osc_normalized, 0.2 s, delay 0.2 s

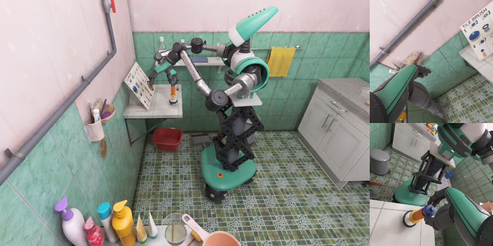R 494 -171 1026, -2 -1 -100, -93 38 1, 28, tips 16 27 124, 24 70 126, 6 70 125, -10 43 56, -22 41 51. L 538 203 1195, 0 0 -100, -100 0 0, 96, tips 15 12 123, 21 -106 124, 4 -106 125, -13 -107 122, -28 -104 102. Base. Camera 435 1240 1660, -2 -81 -59, -100 2 1

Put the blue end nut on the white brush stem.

[-0.004, -0.001, 0.004, 0.000, -0.001, -0.675, 0.73, 0.000, 0.000, 0.000, 0.000, 0.000, 0.000, 0.000, 0.000, 0.000, 0.000, 0.000, 0.000, 0.000, 0.000, 0.000, 0.000, 0.000, 0.000, 0.000, 0.000, 0.000, -1.00, 0.000, 0.000, 0.000, 0.000, 0.000, 0.000, 0.000, 0.000, 0.000, 0.000, 0.000, 0.000, 0.000, 0.000, 0.000, 0.000, 0.000, 0.000]
